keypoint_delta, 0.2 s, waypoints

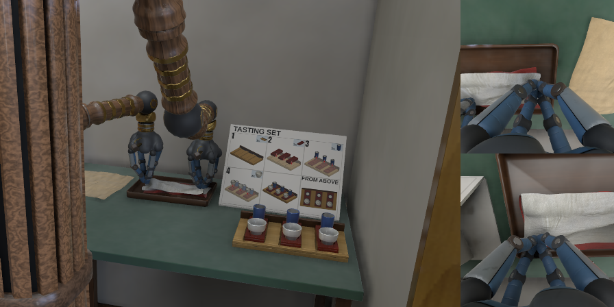R -68 589 1564, 0 100 0, -57 0 82, 0, tips 0 -8 179, 11 0 180, 0 7 181, -11 0 180. L -278 563 1528, 1 100 0, -81 1 -58, 0, tips 0 9 181, 11 3 183, -1 -9 183, -10 1 184. Base. Camera 617, 2 28 96, 100 -6 0

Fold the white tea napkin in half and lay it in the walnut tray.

R500502500500500499500500499t500530479i458500465m500457466r542500466 L499491502499500499499500499t500469478i451497463m501551461r553499461 B500500500
